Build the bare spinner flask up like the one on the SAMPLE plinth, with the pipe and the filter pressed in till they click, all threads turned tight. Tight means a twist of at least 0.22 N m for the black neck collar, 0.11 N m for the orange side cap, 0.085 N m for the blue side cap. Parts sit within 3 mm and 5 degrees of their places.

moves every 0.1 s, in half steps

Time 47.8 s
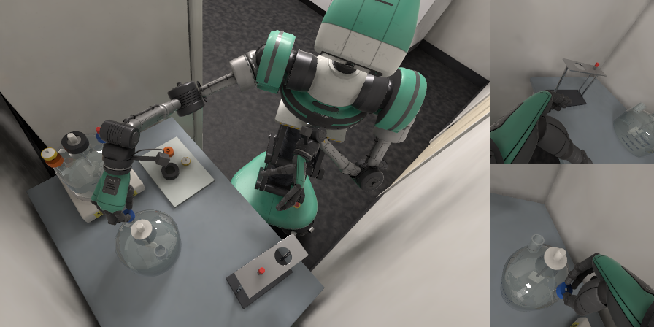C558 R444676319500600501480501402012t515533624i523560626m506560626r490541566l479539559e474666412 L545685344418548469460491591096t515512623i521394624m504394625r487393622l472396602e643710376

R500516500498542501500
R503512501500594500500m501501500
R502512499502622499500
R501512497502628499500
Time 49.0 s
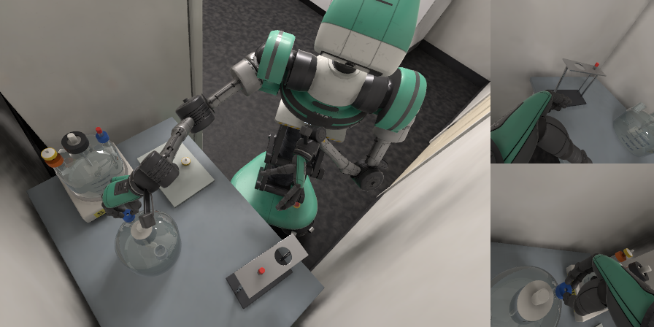C558 R444676318500600500400500493013t515533624i524561625m507561625r490541566l479539559e483665396 L545685344418548469460491591096t515512623i521394624m504394625r487393622l472396602e643710376

R499500498500494500500t500497500i500503500m500503500
R497500499500468500500t500491500i500509500m500508500
R495500498500438500500t500486500i500513500m500513500
R494500501500422500500t500489500
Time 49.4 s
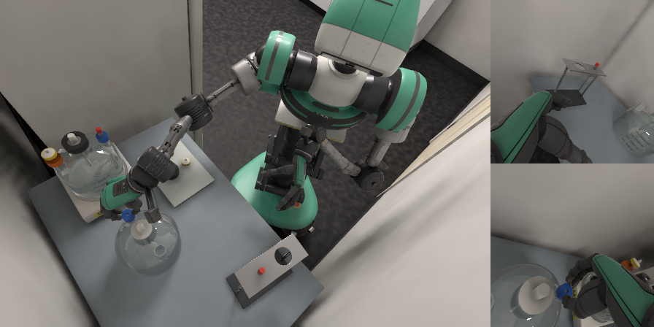C558 R444676318500600500404500472027t515526624i524568625m507568625r490541566l479539559e480667400 L545685344418548469460491591096t515512623i521394624m504394625r487393622l472396602e643710376

R496498502500418500500
R501498502500418500500
R500498500499418498500e479496541
R500500500499418498500
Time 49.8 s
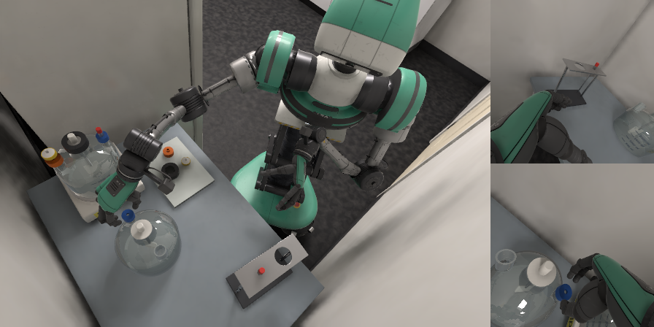C558 R444676318500600501434500425040t515520624i524574625m507574626r490541566l479539559e476668409 L545685344418548469460491591096t515512623i521394624m504394625r487393622l472396602e643710376

R498500501499422498500
R500500500497450499500
R500498500497480499500
hold
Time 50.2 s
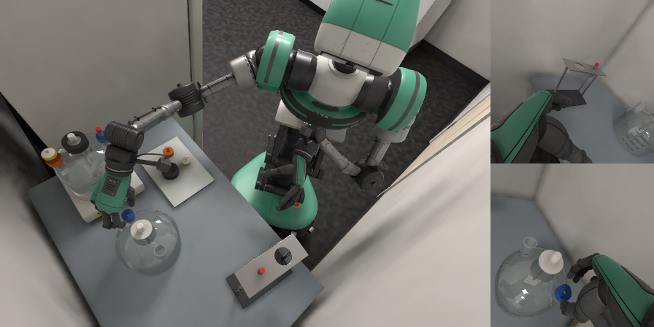C558 R443676318500600500466500406040t515519624i524574625m507574626r490541566l479539559e474667412 L545685344418548469460491591096t515512623i521394624m504394625r487393622l472396602e643710376

hold
R501514502t500503500i500497500m500497500
R501526502t500508500i500491500m500491500
R501528502t500512500i500488500m500488500
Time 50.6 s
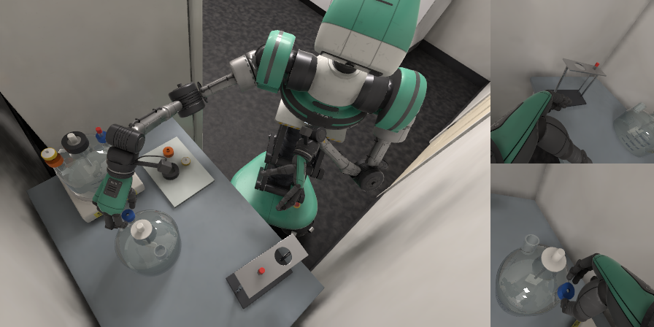C558 R444679318500600500466500406030t515524624i524569626m507569626r490541566l479539559e474668413 L545685344418548469460491591096t515512623i521394624m504394625r487393622l472396602e643710376

R501518502t500511500i500489500m500492500
R501510502t500498500i500494500m500497500
R500510500503508501500t501505499i499497499m499496498
R500514500502544499500t501511497i499494498m499492497r500500497l500500498
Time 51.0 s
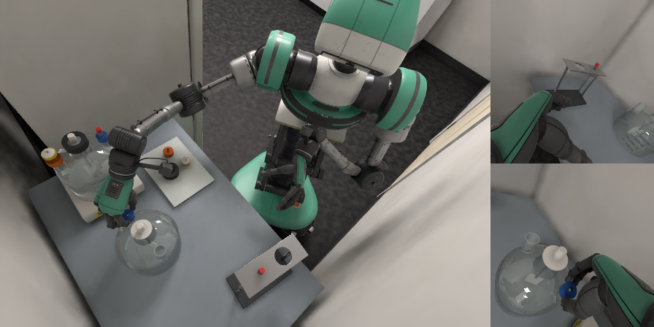C558 R444680318500600500462500408025t515525625i524564626m506565626r490541566l479539559e474669413 L545685344418548469460491591096t515512623i521394624m504394625r487393622l472396602e643709376

R501514502502586499500t502519495i498493497m499491496
R499510503500612500500r500500497l501500497
R498508501501612502500r500500497
R498506501501574502500t506516496i499492498m500490497l501501498
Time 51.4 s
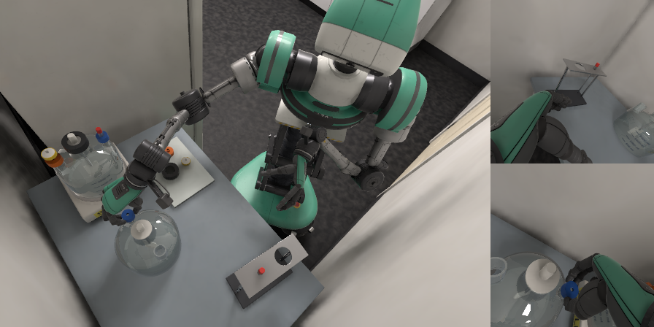C558 R444681318500600499411499454023t510527624i524564625m506566625r490540562l479539556e478670407 L545685344418548469460491591096t515512623i521394624m504394625r487393622l472396602e643710376

R498506501503532501500r500500497l500500498
hold
R497506504502504499500t510516496i498494498m499489496r500501497l500500498
hold
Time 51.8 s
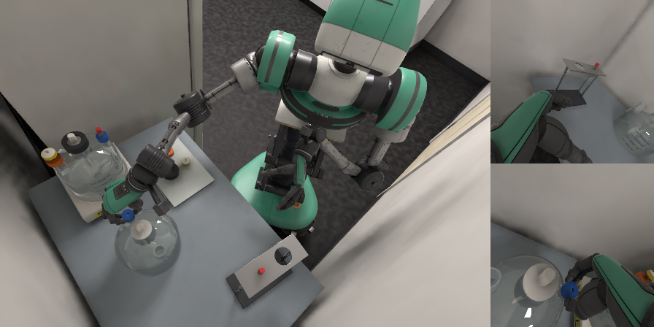C558 R444681318500600499408499460023t510527624i524563625m507566626r490541559l479540554e479670404 L545685344418548469460491591096t515512623i521394624m504394625r487393622l472396602e643710376

Rt511516496r500501497l500501498
R499506503t509512497i498495498m499492497r500500499
R499502503t503504499i500498499m500497499l501500500
R499498503t499500500i500501500m500501500r500500501l500499501
Rt500499500
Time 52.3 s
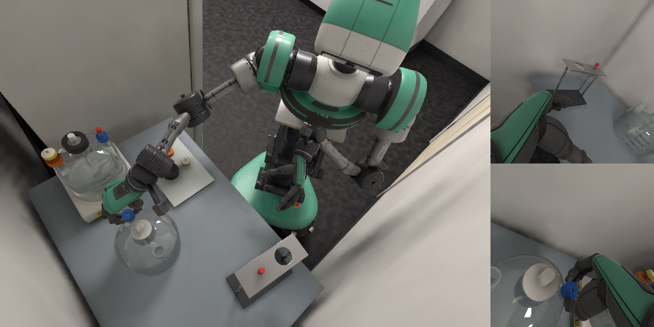C558 R444681318500600500408500460025t510526624i525564625m507567626r490541558l479540553e479670404 L545685344418548469460491591096t515512623i521394624m504394625r487393622l472396602e643710376

R501494502t500499500i500502500m500502500r500500501
R500478500t501498500i500502500m500503500
R501456502500496500500t501495500i500507500m500506500r500500502l501500501
R507442505500476500500t503490500i499513500m500510499r500499504l501499502
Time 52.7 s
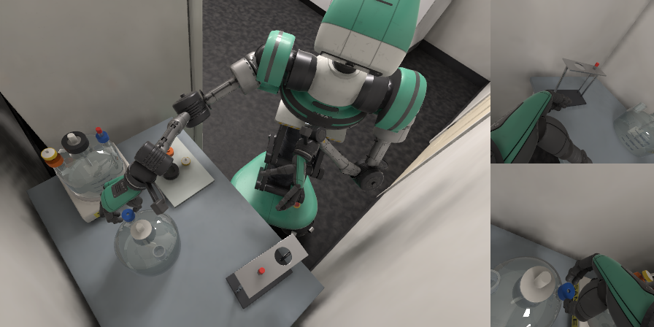C558 R444677318500600500408500460031t510523624i525567625m507570626r490541559l478539554e479668403 L545685344418548469460491591096t515512623i521394624m504394625r487393622l472396602e643710376

R515442515500454500500t504493500i499511500r500499504l501499503
R524454530500440500500m499504499r500500504
R531470552500438500500i500501500m499501500r500501503l500500502
R539494579499440498500r500500502l500500502e468514600
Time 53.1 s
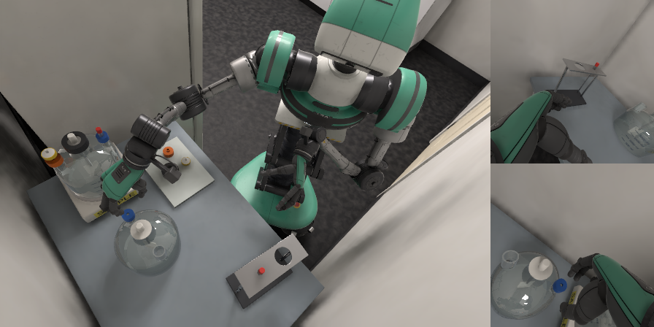C558 R448668324499600500429500430047t514516624i524578625m506578625r490540564l479538557e475667411 L545685344418548469460491591096t515512623i521394624m504394625r487393622l472396602e643710376

R540514601499444498500r500500502
R534528609501452497500l500500502e484522629
R528536605502462499500t501500500e506536611
R522546607501470497500e526558597
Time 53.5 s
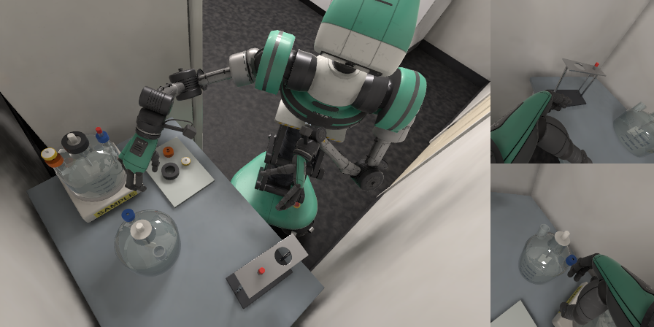C558 R455672344499600499457499410047t514516624i524578625m506578625r490540566l479538559e471672435 L545685344418548469460491591096t515512623i521394624m504394625r487393622l472396602e643710376

R515556610501474497500e546576589
R507562617502480499500e564584579
R501564618502484499500
R498566617504488498500
